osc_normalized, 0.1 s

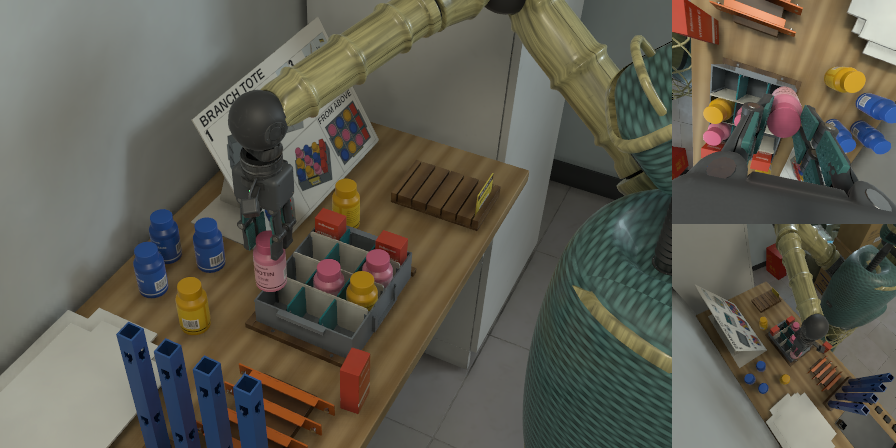R 595 227 205, 0 0 -100, 97 24 0, 38. Base. Camera -201 927 1187, 50 -54 -67, -74 -67 -1

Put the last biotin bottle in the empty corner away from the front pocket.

[-0.005, -0.021, -0.030, 0.000, 0.000, 0.000, 0.39, 0.000, 0.000, 0.000]
